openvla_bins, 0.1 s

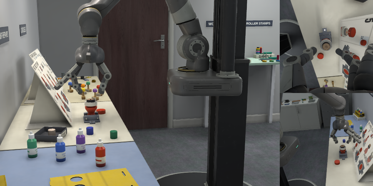R -195 -17 1474, -1 98 19, -100 -1 -2, 61, tips 0 -43 176, 30 125 157, 0 41 178, -30 125 157. Camera 399, -1 -98 -20

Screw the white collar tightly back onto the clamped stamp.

127 128 128 128 90 120 103 128 128 128 128 128 128 128 128 128 128 128 128
